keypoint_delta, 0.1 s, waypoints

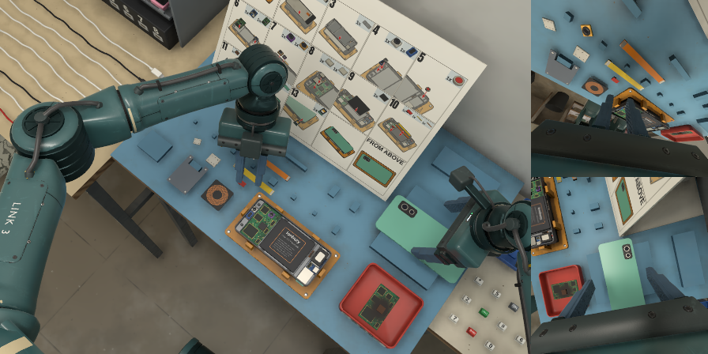R 285 786 197, -26 94 22, 63 -1 78, 90. L -23 807 297, -10 88 -46, 98 2 -17, 22. Base. Camera 861, 1 94 34, 100 -1 0

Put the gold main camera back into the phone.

R500500500498499499499500498 L458499541532502515531502490 B500500499
